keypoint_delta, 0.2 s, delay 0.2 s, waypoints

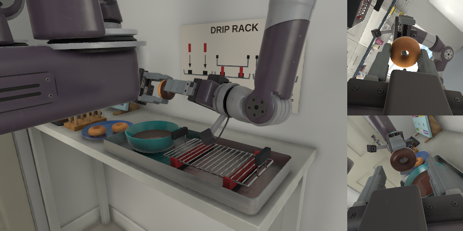R 18 118 587, -64 0 77, 69 45 57, 75. L -29 120 629, 78 0 -62, 25 -91 33, 49. Base. Camera 298, -1 29 96, 100 4 0

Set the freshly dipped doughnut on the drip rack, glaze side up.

R497507510496484484487480497 L503506500491482497501474494 B500500500
